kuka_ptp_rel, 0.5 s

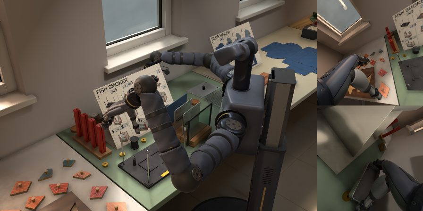R joints 77 62 -70 88 96 -61 -52, 607 -330 59, 28 -17 -94, 38 92 -5, 96, tips 17 -23 117, 21 113 119, 3 112 123, -12 111 120, -29 104 102. L joints 104 72 -52 103 93 -105 22, 439 382 330, 0 0 -100, -99 17 0, 96, tips 15 12 123, 21 -106 124, 4 -106 125, -13 -107 122, -28 -104 102. Torso joints 568. Base. Camera 44 1352 1062, 22 -82 -53, -97 -25 -1

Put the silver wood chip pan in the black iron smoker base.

R: PTP_REL {A1 -1.15, A2 22.04, A3 7.28, A4 16.57, A5 11.97, A6 -2.25, A7 -14.51}
R: SET_thumb({thumb_x -2.5, thumb_y -1.0, thumb_z 0.0})
L: PTP_REL {A1 -0.07, A2 0.07, A3 -0.01, A4 -0.06, A5 0.00, A6 0.08, A7 -0.11}
